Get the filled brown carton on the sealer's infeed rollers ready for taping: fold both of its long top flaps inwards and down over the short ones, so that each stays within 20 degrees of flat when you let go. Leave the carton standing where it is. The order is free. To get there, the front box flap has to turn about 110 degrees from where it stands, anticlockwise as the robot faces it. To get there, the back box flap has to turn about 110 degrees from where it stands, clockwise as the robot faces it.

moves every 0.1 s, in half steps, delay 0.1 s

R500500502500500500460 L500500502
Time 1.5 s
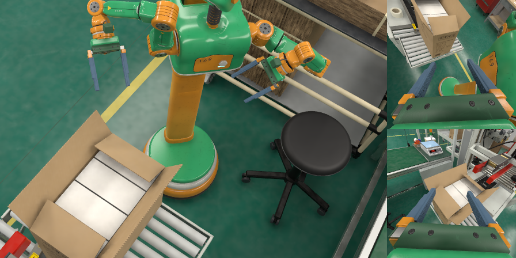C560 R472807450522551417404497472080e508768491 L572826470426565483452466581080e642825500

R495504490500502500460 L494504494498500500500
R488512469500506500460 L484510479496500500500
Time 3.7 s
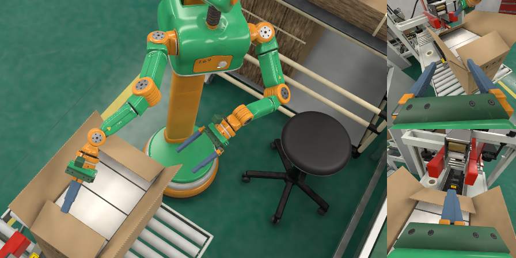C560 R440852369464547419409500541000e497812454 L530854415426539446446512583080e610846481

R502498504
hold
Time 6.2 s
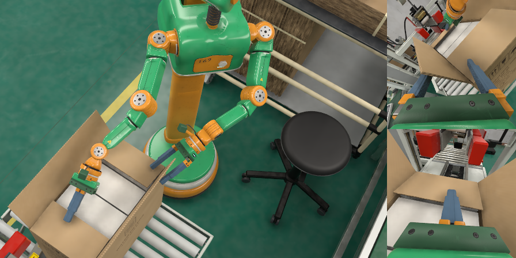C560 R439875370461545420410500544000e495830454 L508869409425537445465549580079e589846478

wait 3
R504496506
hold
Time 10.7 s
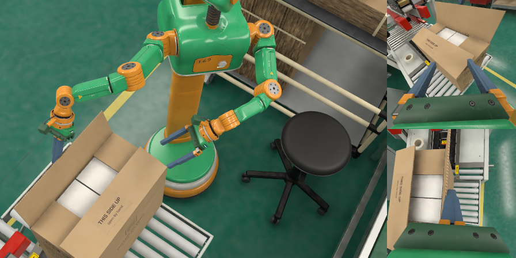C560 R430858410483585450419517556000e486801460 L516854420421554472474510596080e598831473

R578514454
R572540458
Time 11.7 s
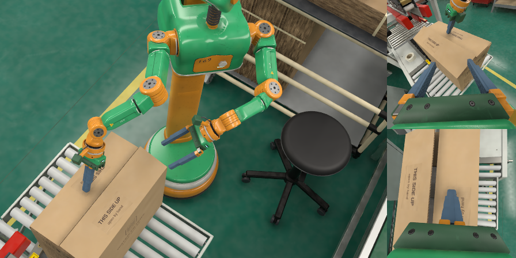C560 R451875396484585450419517556000e503810454 L516854419421555472473510596080e598830473

R500472506
R495444512500500500540
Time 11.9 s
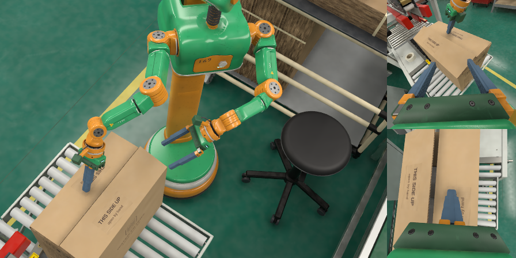C560 R451875396484585450419517556000e503810454 L516854419421555472473510596080e598830473

R490424527500500500540
R481412541500500500540
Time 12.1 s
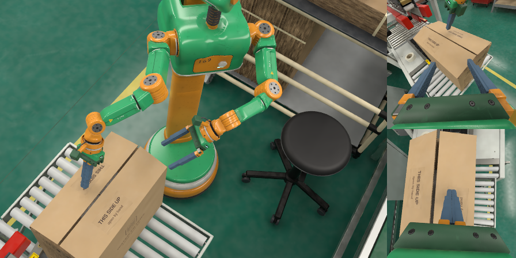C560 R450868398484585450419517556010e503807455 L515854419421555472473510596080e598830473

R469416556500500500540
R463430567500500500540
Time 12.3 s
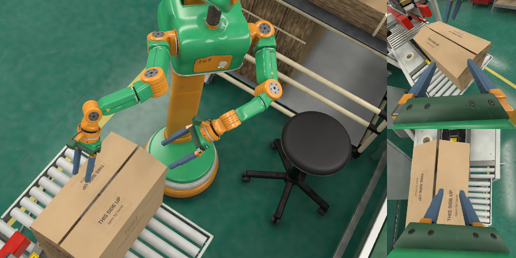C560 R448858402484585450419517555050e503801456 L516854419421555472473510596080e598830473

R467452562
R476472546
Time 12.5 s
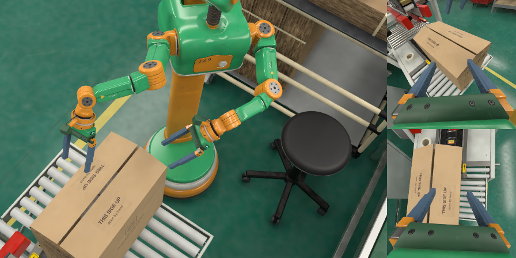C560 R443851409484585450419518555080e501796459 L516854420421555472473510596080e598830473

R488488527
hold
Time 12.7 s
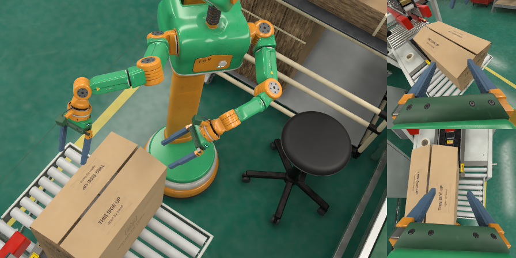C560 R441848413484585450419518555080e499793460 L515854420421555472473510596080e598830473

R502498502
hold
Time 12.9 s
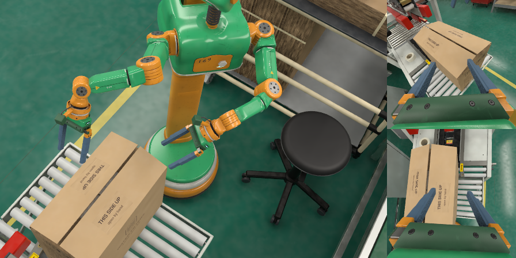C560 R441848414484585450419518555080e499793461 L516854419421555472473510596080e598830473

hold
hold
hold
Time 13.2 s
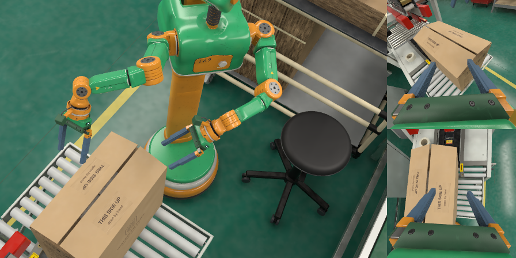C560 R441848413484585450419517555080e499793461 L516854419421555472473510596080e598830473

hold
R500500502
hold
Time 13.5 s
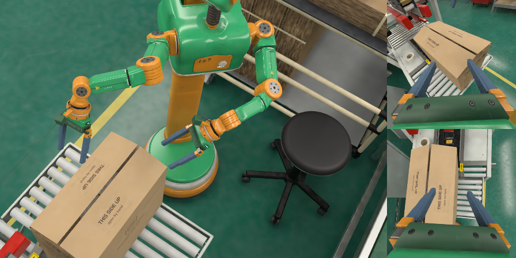C560 R441848413484585450419517555080e499793461 L516854419421555472473510596080e598830473

hold
hold
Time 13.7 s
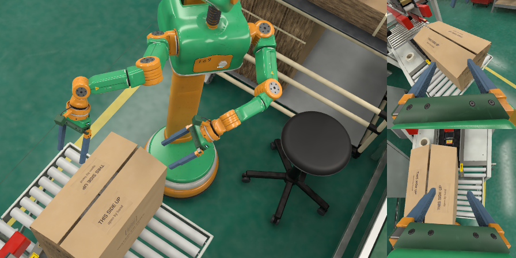C560 R441848413484585450419517555080e499793461 L516854419421555472473510596080e598830473

hold
hold
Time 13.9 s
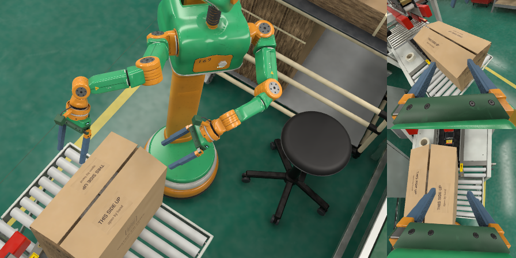C560 R440848413484585450419517555080e499793461 L516854419421555472473510596080e598830473

hold
hold
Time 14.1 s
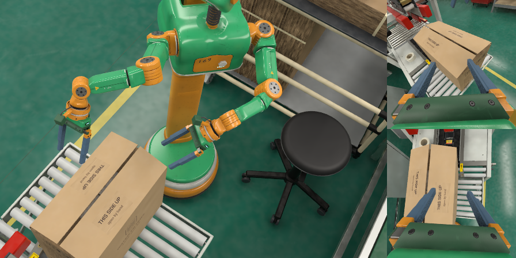C560 R441848413484585450419517555080e499793461 L516854419421555472473510596080e598830473

hold
hold
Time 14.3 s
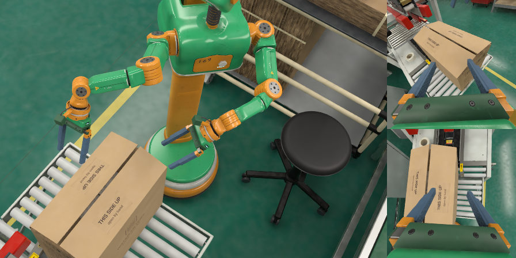C560 R441848413484585450419517555080e499793461 L516854419421555472473510596080e598830473

done
